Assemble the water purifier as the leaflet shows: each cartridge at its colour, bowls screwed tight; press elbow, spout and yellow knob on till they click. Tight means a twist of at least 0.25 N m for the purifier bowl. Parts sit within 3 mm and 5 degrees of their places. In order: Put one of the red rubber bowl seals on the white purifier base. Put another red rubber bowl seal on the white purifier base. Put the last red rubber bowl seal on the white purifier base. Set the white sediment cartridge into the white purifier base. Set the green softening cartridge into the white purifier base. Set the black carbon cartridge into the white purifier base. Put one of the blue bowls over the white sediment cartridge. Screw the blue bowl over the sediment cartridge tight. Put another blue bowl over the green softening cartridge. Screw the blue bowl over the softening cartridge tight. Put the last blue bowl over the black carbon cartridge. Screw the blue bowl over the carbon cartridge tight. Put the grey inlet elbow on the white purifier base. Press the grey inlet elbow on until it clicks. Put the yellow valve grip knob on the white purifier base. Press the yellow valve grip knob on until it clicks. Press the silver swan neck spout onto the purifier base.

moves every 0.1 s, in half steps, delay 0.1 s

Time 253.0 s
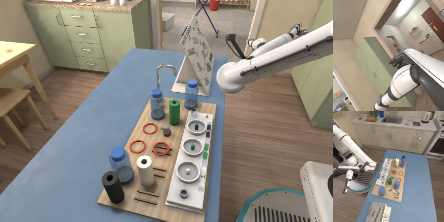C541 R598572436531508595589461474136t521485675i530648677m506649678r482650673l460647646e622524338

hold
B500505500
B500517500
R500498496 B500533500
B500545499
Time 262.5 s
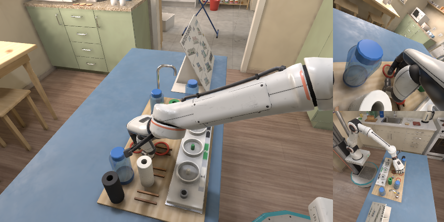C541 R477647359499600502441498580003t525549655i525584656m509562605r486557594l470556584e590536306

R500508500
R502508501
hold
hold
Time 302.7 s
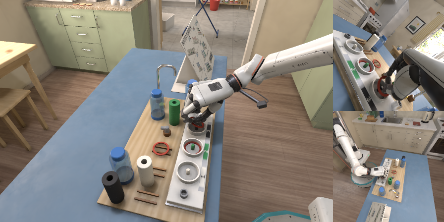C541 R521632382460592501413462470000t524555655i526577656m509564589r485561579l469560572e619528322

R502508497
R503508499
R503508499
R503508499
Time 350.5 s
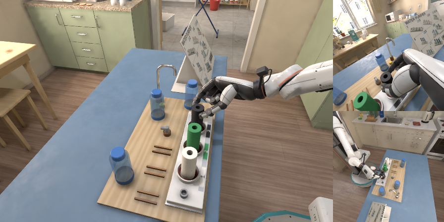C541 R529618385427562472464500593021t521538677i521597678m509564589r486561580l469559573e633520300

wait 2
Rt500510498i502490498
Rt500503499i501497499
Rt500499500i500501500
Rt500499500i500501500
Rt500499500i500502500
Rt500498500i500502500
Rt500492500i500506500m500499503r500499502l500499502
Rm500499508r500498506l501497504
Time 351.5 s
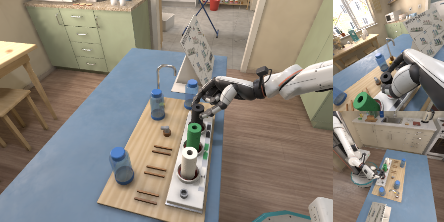C541 R529618385427562472464500593026t521534677i521600678m509564589r486561580l469559573e633520300

Ri500503500m500499508r500499504l501497508
Rt500499500m500500509r500498508l500499505
Rm500500508r500498507l500500503
Rm500500506r500499507l501500502
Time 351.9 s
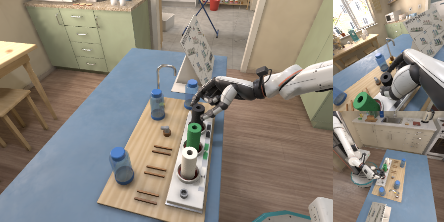C541 R529618385427562472464500593034t521528677i521604678m509562600r486558588l469556580e633520300

Rr500500503l501500502
Rm500500502r500500502l501500502
Rl500500502
R503496499t500497500i500504500r500500501
R508484502t500495500i500506500l500499502
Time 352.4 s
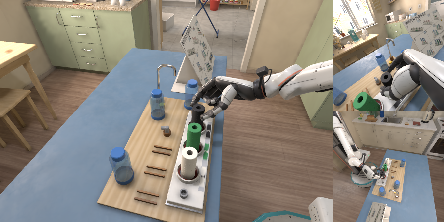C541 R529618385427562472464500593034t521528677i521605678m509562605r486557593l469556583e633520300

R509472500t500495500l501499501
R496464491501496498500
R476464477501492494500
R448466461505480487500
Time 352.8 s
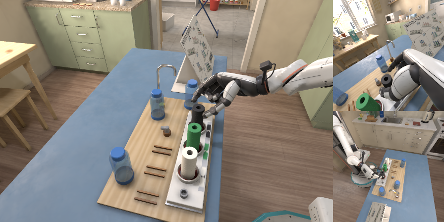C541 R529612383428563471463500593042t521523677i521610678m509562605r486557594l470555584e635520296

R427470450511466481500
R416472445517456475500
R413474443520450472500
R414480442524448474500
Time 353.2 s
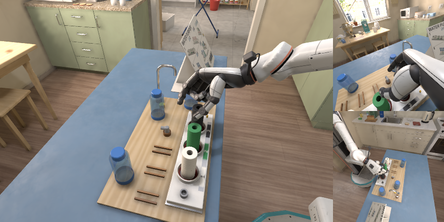C541 R514606372449576461439500579042t521523677i521610678m509562605r486557594l470555584e629520300

R414484442527448476500
R411484438531446478500
R413486434531446481500
R414492433534448485500
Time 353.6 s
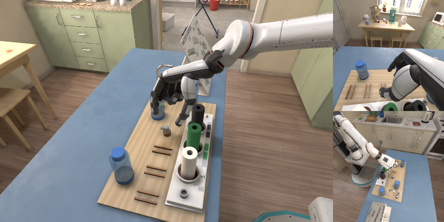C541 R496604359481592465413500549042t521523677i521610678m509562605r486557594l470555584e616524307

R415494431535448490500
R416496429538448494500
R421498432536454497500
R429498439525466500500
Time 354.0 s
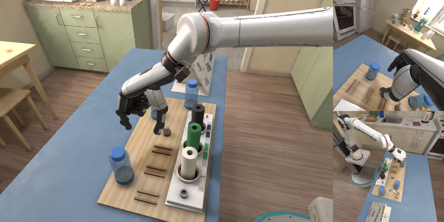C541 R478604346500599488401501511042t521523677i521610678m509562605r486557594l470555584e602529307

R441500450515478502500
R460510466508488502500
R477518480502496504500
R491516492
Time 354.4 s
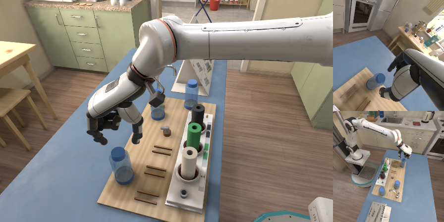C541 R466606337502600500400502496042t521523677i521610678m509562605r486557594l470555584e595533306

R499510497
R502504501
hold
hold
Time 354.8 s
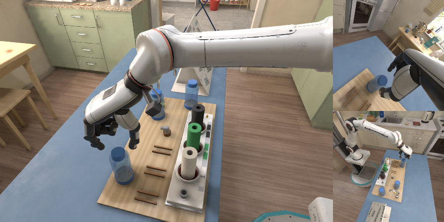C541 R465608336500600500400500496042t521523677i521610678m509562605r486557594l470555584e595533306

hold
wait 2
R504498500
hold
hold
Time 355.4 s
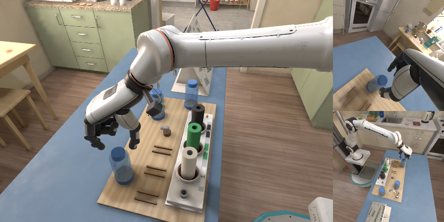C541 R465608336500600499400500496042t521523677i521610678m509562605r486557594l470555584e595533306

R502500501t500503500
R500510500500498500500t500507500i500496500
R499520497
R501526498t500505500i500496500
R500524500502500501500t500505500i500496500
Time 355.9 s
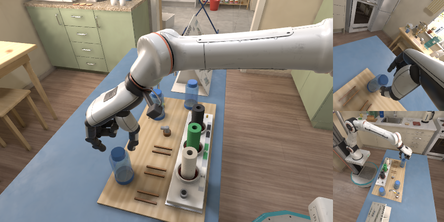C541 R465611336500600499400500495034t521529677i521607678m509562605r486557594l470555584e594534307

R502524501i500496500
R503518499t500504500i500496500
R503508499t500504500i500496500
Rt500504500i500496500
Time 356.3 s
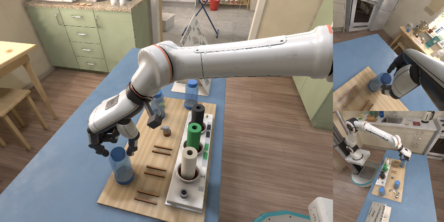C541 R465616336500600500400500495027t521534677i521602678m509562605r486557594l470555584e594534307

Rt500504500i500496500
Rt500504500i500496500
Rt500505500i500496500
Rt500501499i500499500
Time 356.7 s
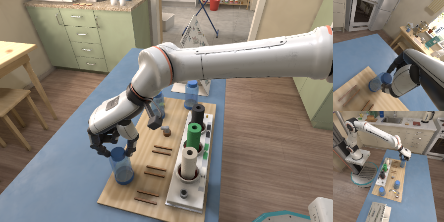C541 R465616336500600500400500495021t521538677i522599678m509562605r486557594l470555584e594534307

Rt500505498i500495499m500500498r500500498l500500499
Rt501509498i501491498m500499495r500500496l501500496
Rt501511498i501490498r500500496l501501496
Rt501511498i501490498m500500495r500500496l501501496
R503496499i501489498m500500495r500500496l501501496
R504482500m500500496r500500496
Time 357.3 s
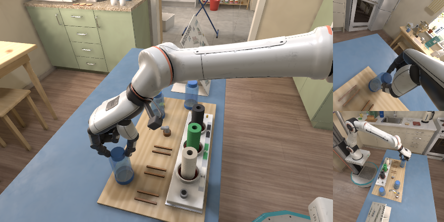C541 R465616336500600500400500495019t521540676i522598678m509562599r486557588l470556579e594534307

R509464500500498500500m500500496r500501496l500501497
R528444500500490500500m500500496r499501496l500501497
R551434499500478500500m500500496r499501496l500501497
R566430501500460500500m500501496r499501497l500501497
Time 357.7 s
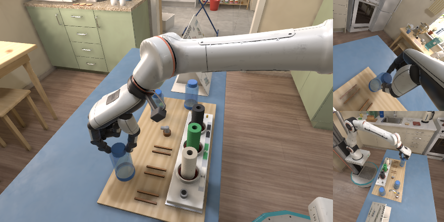C541 R469608336500600500401500490019t521540677i521597678m510562593r486558583l470558575e599531306

R572432502498444499500
R575434501499434497500m500502498r500502498l500501499
R578434501499428497500
R581434500498428496500
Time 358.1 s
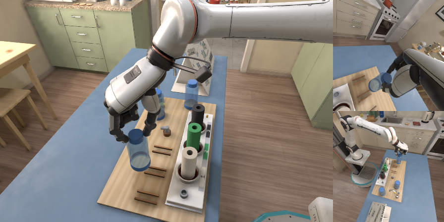C541 R484593336498600502414499449020t521540677i521597678m510563590r486559580l469559572e603529309

R580436502497430494500r500502499
R581438500497432494500
R581444500497434494500
R579456499498446492500
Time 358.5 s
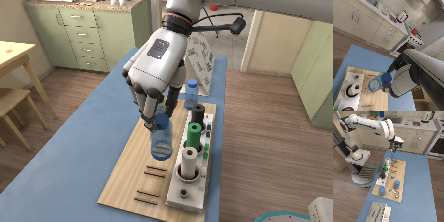C541 R502579336497600501452499412020t521540677i521597678m510564589r486561579l469559572e602531313

R574474499498464492500
R558496499498480492500
R537520500
R516530500499498495500
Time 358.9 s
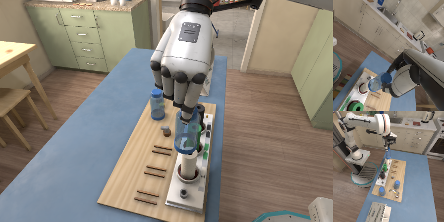C541 R515576336498600500474500403020t521540677i521597678m510564589r486561579l469559572e606529312

R507522499
R504510498
hold
hold
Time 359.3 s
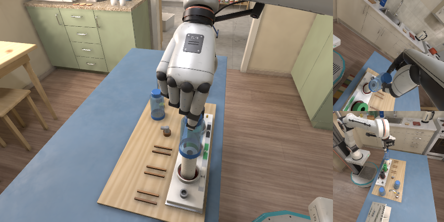C541 R517580336500600500474500403020t521540677i521597678m510564589r486561579l469559572e606529312

hold
R503506499
R503516499
R503526499
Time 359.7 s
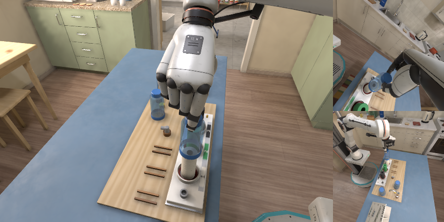C541 R517581336500600500474500403020t521540677i521597678m510564589r486561579l469559572e606529312

R503534499
R503548499
R503560499
R503564499
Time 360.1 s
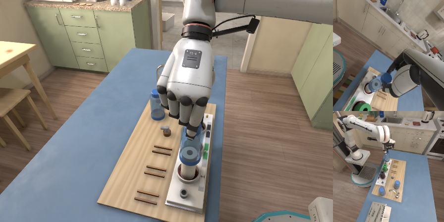C541 R517591335500600500474500403020t521540677i521597678m510564589r486561579l469559572e606529311

R503558499
R502542501
R502528501
R503514499
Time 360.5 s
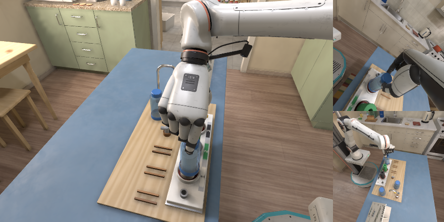C541 R517603336500600500474500403020t521540677i521597678m510564589r486561579l469559572e606529312

hold
hold
hold
hold
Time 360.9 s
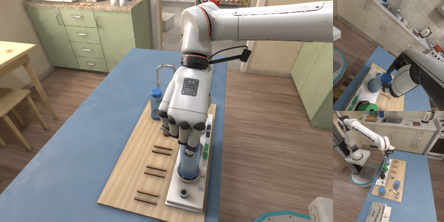C541 R517604335500600500474500403020t521540677i521597678m510564589r486561579l469559572e606529311

R502502501
R502508501
R500512500
R501512498500506500500
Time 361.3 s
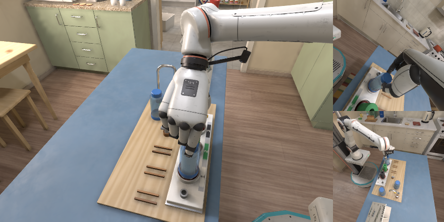C541 R517606336500600500474500403020t521540677i521597678m510564589r486561579l469559572e606529312

R503510499500530500500
R504508498500554500500
R503504499500566500500
R503502499501568503500
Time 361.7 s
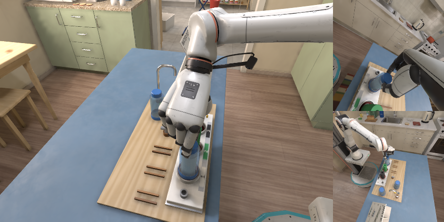C541 R517606335501600500449500414020t520539677i522596678m510564589r486561579l469559572e614525307

R503500499501570503500
R504500500501570503500
R503500499501570503500
R503500499502570504500
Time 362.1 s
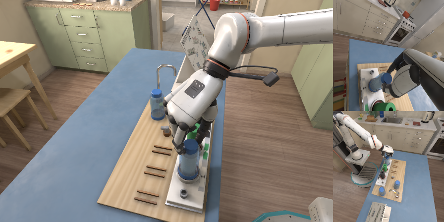C541 R517606335501600499413501451020t520539677i522597678m510564589r486561579l469559572e627520297

R503500499503568502500
R503500499502568501500
R503500499501566503500
R503500499503562502500
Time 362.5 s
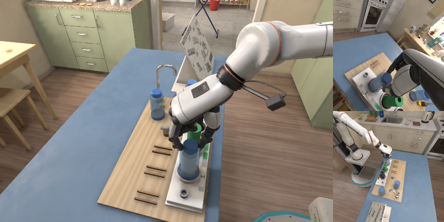C541 R517606335501600498400501501020t520539677i522597678m510564589r486561579l469559572e638519290

R503500499503558502500
R503500499502556501500
R502500501503554499500
R502502501503556499500
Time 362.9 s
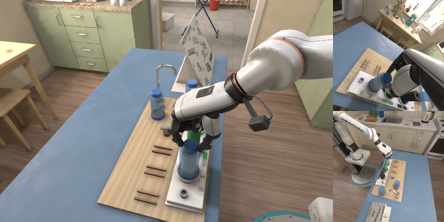C541 R517606335500600498410500544020t521540677i522597678m510564589r486561579l469559572e643519288

R502502501503562499500
R502500501501566498500
R502502501501566498500
R502502501501568498500
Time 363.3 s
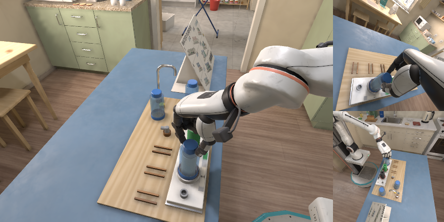C541 R517606335499600499440500580020t521540677i522597678m510564589r486561579l469559572e639519289

R501502503501570498500
R501502503500568496500
R501504503500568496500
R502504501499568497500
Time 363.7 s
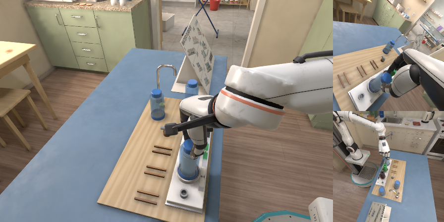C541 R517607335499600500488500599020t521539677i522596678m510564589r486561579l469559572e625520291

R503504502499568497500
R503506502499570497500
R503504502498570496500
R503504502498568496500
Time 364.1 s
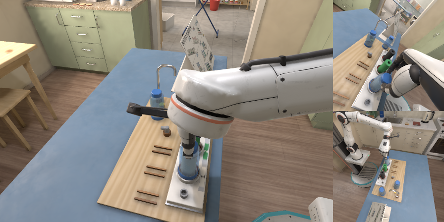C541 R516607335498600500540500592020t521538677i522596678m510564589r486561579l469559572e609524292

R503504502498568496500
R503502502498568496500
R503504502498568496500
R503504502498568499500
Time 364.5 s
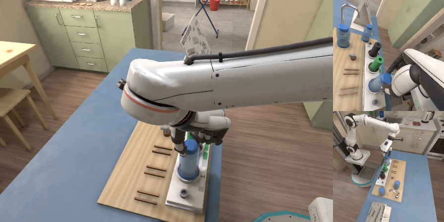C541 R516607335499600501580500560021t521538677i522595678m510564589r486561579l469559572e594532296

R503504502498548499500
R503504502498520499500
hold
hold
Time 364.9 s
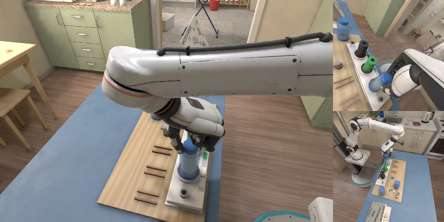C541 R516607335499600501594501535020t520538677i522595678m510564589r486561579l469559572e590535299

R502498501498504499500t502508499i501495499
R502498501498506499500t500502500i500499500
R502500501498502499500t500499500i500501500
R501500498500488500500t500499500i500501500
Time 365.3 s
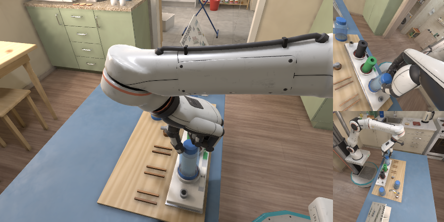C541 R516607335500600500594500533022t520537677i522596678m510564589r486561579l469559572e589536299

R503500499500456500500t500498500i500502500
R503498499500426500500t500498500i500502500
R503496499500412500500t500493500i500505500m500499504r500499502l500499502
R501496498502408501500t501495499m500498509r500495505l501496504
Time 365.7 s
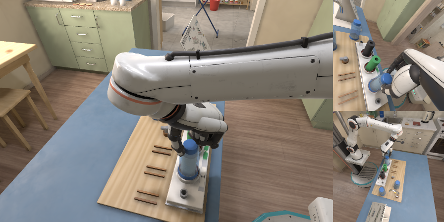C541 R516607335501600499574500567026t520534677i522599678m510564589r486561580l469559572e599529294

R501496498502408504500i500502500m500498510r500499507l500499506
R503496499501406503500t501500500m499500509r500499505l501499504
R503496499501402503500m499500506
R503496499502400504500r500500503l500500502
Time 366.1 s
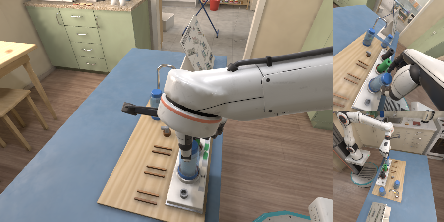C541 R516607335502600499512501599031t521530677i522602678m509562602r486558587l469557578e621521291

R503494499501406505500m500500503r500500503l500500502
R504494500500414504500l500500502
R504496500500420504500r500500503l501500502
R502496501500434504500l501500502
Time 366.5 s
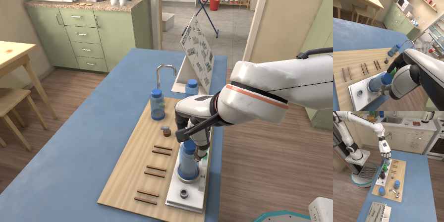C541 R516607335502600499445502584030t521530677i522602678m509561605r486558590l469556581e638519289

R502496501500444504500r500500503l500500502
R502496501501450503500r500499502l500500502
R503496502501454503500l500499502
R501496503500456504500l501499501
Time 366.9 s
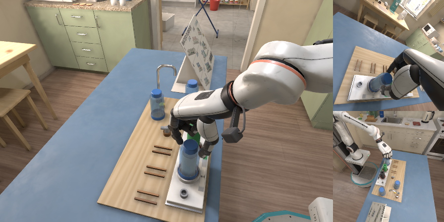C541 R516607335501600500415501553030t521530677i522602678m509562605r486558593l469556584e642519288

R501498503498458503500
R501498503499458502500
R501498503499456502500
R502498501499454502500
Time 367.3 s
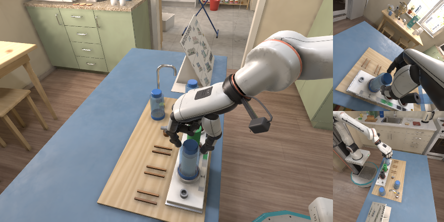C541 R516607335500600501403500523030t521530677i522602678m509562605r486557594l470555584e640519288

R502498501499452502500
R499498502497450501500
R499498502498444499500
R499498502498440499500
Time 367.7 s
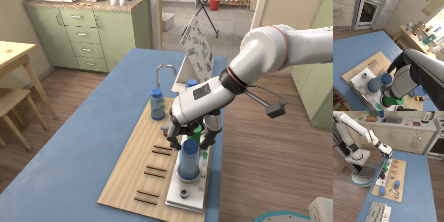C541 R516607335500600501401500486030t521530677i522602678m509562605r486557594l470555584e633519293

R500498500497434501500
R502500501498426499500
R502500501498418499500
R500500500498412499500
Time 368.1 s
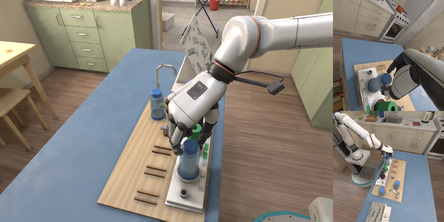C541 R516607335499600501422500437030t521530677i522602678m509562605r486557594l470555584e621522302

R499500502498414496500
R500500500498444496500
R500500500498480496500
hold
